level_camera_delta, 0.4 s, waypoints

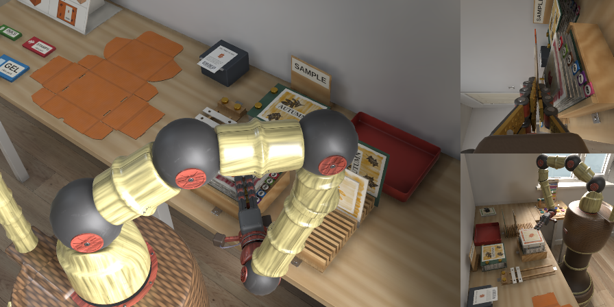R -53 1152 921, -11 8 99, 9 99 -7, 1. Base. Camera 2075, -6 75 66, 100 8 0

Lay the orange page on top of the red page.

R499510499500500500499
